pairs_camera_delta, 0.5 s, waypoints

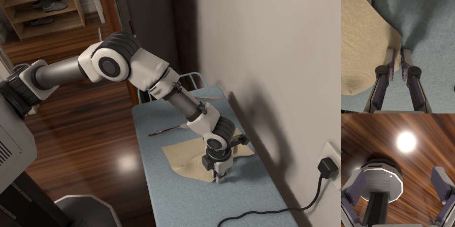R -145 614 555, 11 67 74, -51 67 -53, 96. L 148 194 895, 11 66 74, 47 62 -63, 10. Camera 1701, -11 -67 -74

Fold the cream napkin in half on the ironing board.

R: position x=+1 y=+0 z=+0 | L: position x=-4 y=-2 z=+9 rotation rx=-0.3 ry=+0.1 rz=+0.0 grip=-7
